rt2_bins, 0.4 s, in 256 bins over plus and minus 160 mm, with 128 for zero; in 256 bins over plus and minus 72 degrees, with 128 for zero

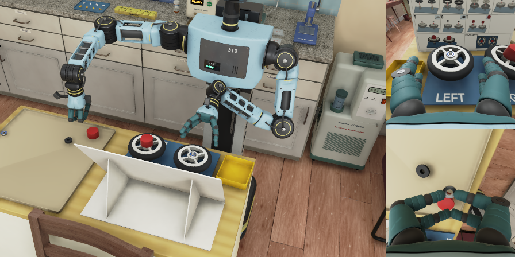R 417 -493 72, 0 1 -100, -97 -23 0, 12, tips 19 -15 110, 19 13 111, -19 6 108, -19 -7 108. L 387 -6 108, 93 -1 -37, -1 -100 0, 112, tips 19 66 131, 19 -66 131, -19 -66 131, -19 66 131. Base. Camera 1495 290 1112, -73 -21 -64, -31 95 4

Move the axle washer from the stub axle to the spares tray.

0 127 123 90 128 128 126 255 128 128 128 128 127 128 128 128 128 128 128 128 128 128 128 128 128 128 0 128 128 128 128 128 128 128 128 128 128 128 128 128 128 128
